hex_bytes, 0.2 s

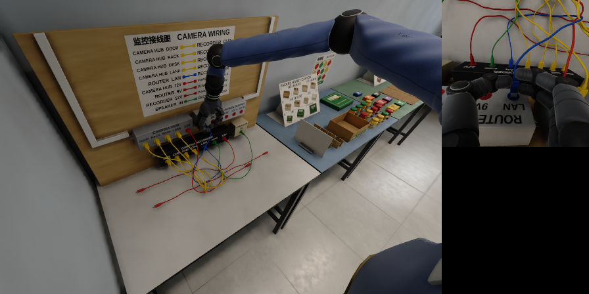R -30 607 791, -10 99 3, -80 -7 -60, 6, tips 0 -17 159, 15 8 160, -15 15 161. Base. Camera 822, 4 68 74, 100 -6 0

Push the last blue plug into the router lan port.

7BB7F7803800800800FFF800800800800800800800800800800800800
